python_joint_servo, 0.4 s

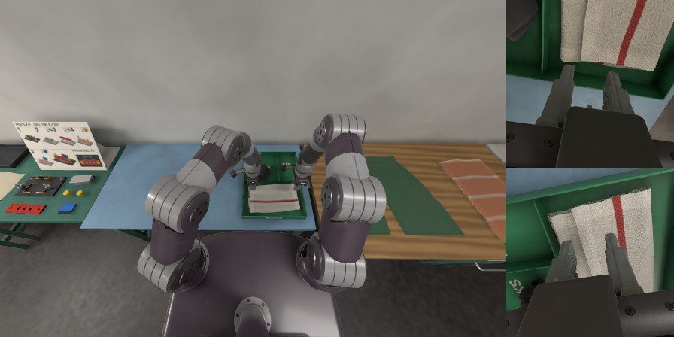R joints 5 37 32 93 0 18 84, 432 -223 112, 0 0 -100, -100 0 0, 34. L joints -27 38 39 75 0 28 -63, 432 0 114, 0 0 -100, -100 0 0, 34. Torso joints 791. Base. Head 0 56. Camera 15 -1 875, 56 0 -83, 0 -100 0
right.servo_j([0.091, 0.646, 0.565, 1.621, 0.007, 0.311, 1.474])
right.gripper.move(0.034)
left.servo_j([-0.471, 0.655, 0.689, 1.316, -0.006, 0.481, -1.091])
left.gripper.move(0.034)
torso.move(0.791)
base.move(0.000, 0.000, 0.000)
head.move(0.001, 0.971)

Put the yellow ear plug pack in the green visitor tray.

right.servo_j([0.089, 0.651, 0.562, 1.615, 0.004, 0.316, 1.479])
left.servo_j([-0.467, 0.660, 0.687, 1.312, -0.002, 0.483, -1.098])
base.move(0.005, 0.003, 0.000)
head.move(0.002, 0.972)
